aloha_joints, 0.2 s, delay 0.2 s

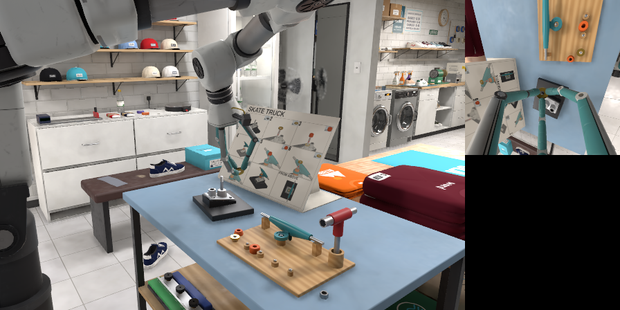R joints 106 20 -111 101 -99 59 110, 533 74 161, 34 18 -92, -86 44 -24, 15, tips 0 -13 200, 12 7 200, -12 6 200. Torso joints 441. Base. Camera 28 -695 437, 52 82 -25, 84 -54 0
[1.844, 0.347, -1.943, 1.768, -1.727, 1.022, 1.927, 0.08, 0.000, -0.013, 0.200, 0.012, 0.007, 0.200, -0.012, 0.006, 0.200, 0.441, 0.000, 0.000, 0.000]

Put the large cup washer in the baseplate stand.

[1.736, -0.024, -1.861, 1.127, -1.342, 1.314, 1.297, 0.00, 0.000, -0.009, 0.199, 0.006, 0.003, 0.198, -0.006, 0.003, 0.198, 0.441, 0.000, 0.000, 0.000]
